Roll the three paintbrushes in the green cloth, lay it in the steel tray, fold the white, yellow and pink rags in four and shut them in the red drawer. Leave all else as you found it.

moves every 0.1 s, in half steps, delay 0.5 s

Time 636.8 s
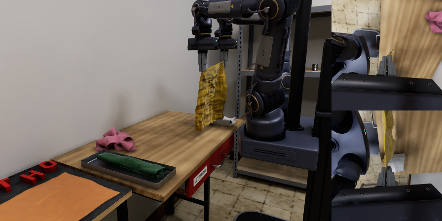C514 R573526564500600500414500552002e648468586 L536526504499600500414499552002e580475439

R521516488 L523516488
R511524495 L511524495
R504534499 L502532499
R501544502 L500544500
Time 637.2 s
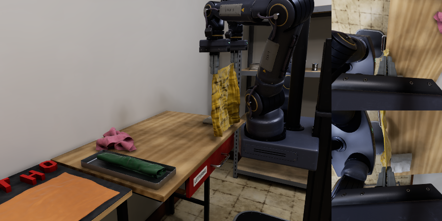C514 R583529558500600500414500552002e656470587 L547529498499600500414499552002e584480430

R500552500 L500554500
R500552500 L502552499
R500550503 L501548502e496500498
R492544506 L492544506
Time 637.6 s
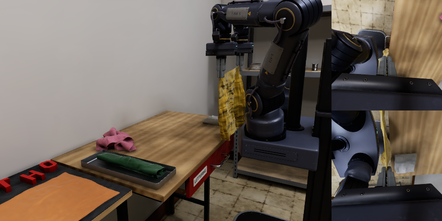C514 R588533555500600500414500552002e659471588 L551533495499600500414499552002e586483425

R481538511 L481540511
R468536521 L466536522
R454534528 L455532530
R444532535 L444530535
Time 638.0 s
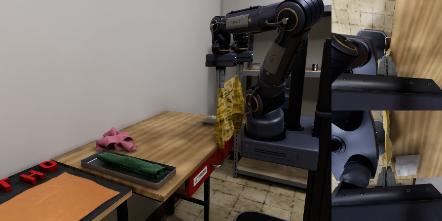C514 R588543556500600500414500552002e658470588 L551543495500600500414500552002e587483425

R440530536 L440530536
R440530536 L440530536
R444530535 L443528534
R447530533 L447530533
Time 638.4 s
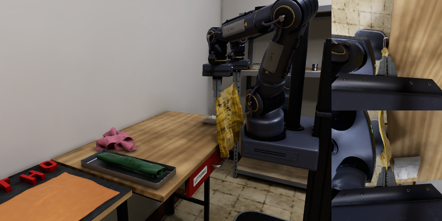C514 R584552558500600500414500552002e652469587 L547553497500600500414500552002e584480430

R452532530e445506493 L452532530
R452534530 L452534530
R453532527 L452532530
R452534530 L452532530
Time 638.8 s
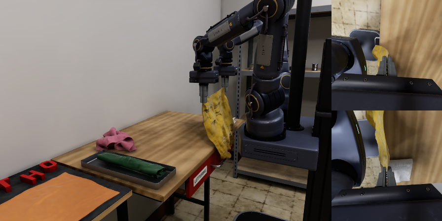C514 R571559566501600500414501552002e639468586 L535559505500600500414500552002e577472446

R452530530 L454530528
R454526528 L454526528
R456522527 L454522528
R456518527 L457518529
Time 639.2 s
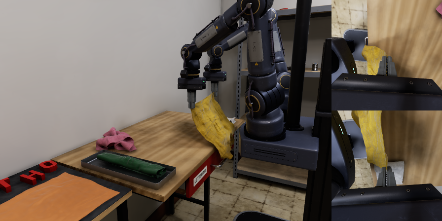C514 R560567572500600500414501551002e627469585 L523567512500600500414500552002e569469462

R456516527 L457514526
R457514526 L457512526
R457512526 L457512526
R459510525 L457512526
